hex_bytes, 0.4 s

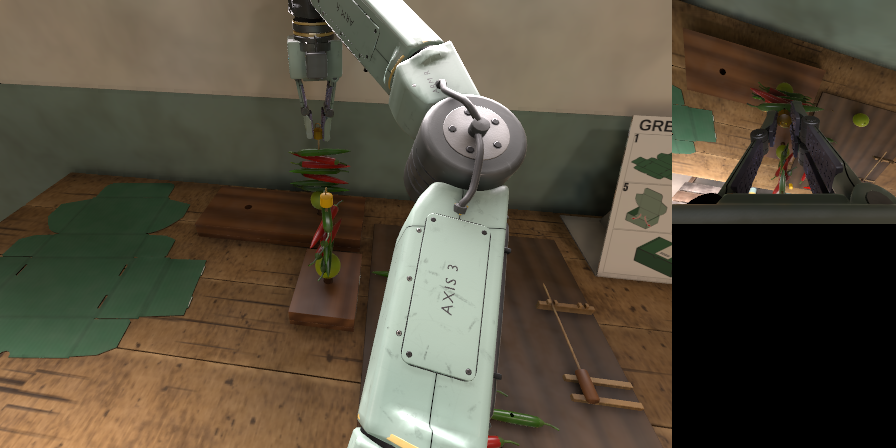R -34 259 580, 0 100 0, 99 0 12, 16. Base. Camera 1358, 0 65 76, 100 0 0

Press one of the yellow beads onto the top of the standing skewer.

7F77FE8AB800800800E84800800800
